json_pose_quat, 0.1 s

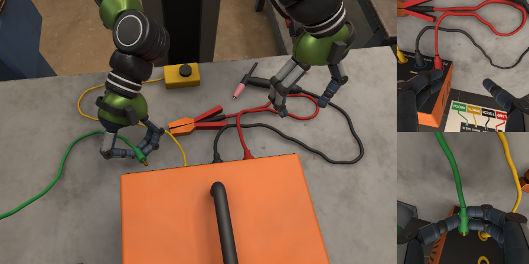R 449 -147 70, 52 7 -85, -46 86 -20, 7, tips 0 -11 127, 12 13 130, -12 13 130. L 422 173 174, 42 -6 -90, -8 99 -10, 70, tips 0 44 145, 12 -43 145, -12 -43 145. Base. Camera 641 -65 617, -39 8 -92, 14 99 3
{"right": {"position": [0.449, -0.147, 0.070], "rotation": [0.269, -0.260, 0.927, -0.035], "gripper": 0.007, "thumb": [0.000, -0.011, 0.127], "index": [0.012, 0.013, 0.130], "middle": [-0.012, 0.013, 0.130]}, "left": {"position": [0.422, 0.173, 0.174], "rotation": [0.215, -0.049, 0.975, -0.040], "gripper": 0.070, "thumb": [0.000, 0.044, 0.145], "index": [0.012, -0.043, 0.145], "middle": [-0.012, -0.043, 0.145]}, "base": [0.000, 0.000, 0.000]}

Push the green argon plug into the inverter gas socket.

{"right": {"position": [0.454, -0.124, 0.065], "rotation": [0.158, -0.088, 0.982, 0.060], "gripper": 0.000, "thumb": [0.000, 0.002, 0.119], "index": [0.012, -0.003, 0.121], "middle": [-0.012, -0.001, 0.121]}, "left": {"position": [0.422, 0.174, 0.174], "index": [0.012, -0.043, 0.146]}}
